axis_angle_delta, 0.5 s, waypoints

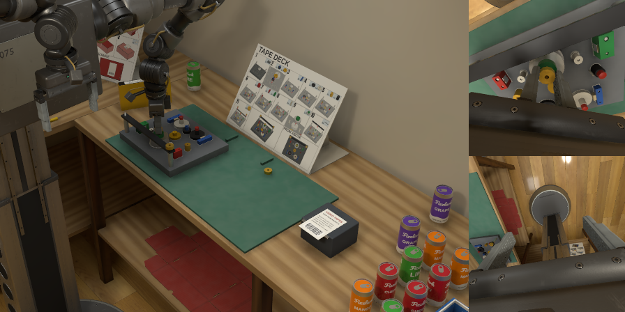R 315 -30 534, 0 0 -100, 0 -100 0, 110. L -58 487 101, 0 0 -100, -78 63 0, 23. Base. Camera 1506 -687 1335, -59 57 -57, 70 72 0

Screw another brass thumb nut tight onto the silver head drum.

right position: 0.0 0.0 0.0
left position: 0.0 0.0 0.0; rotation: 0.00 0.00 -1.00 72.2; gripper: 0.0
base: 0.0 0.0 0.0
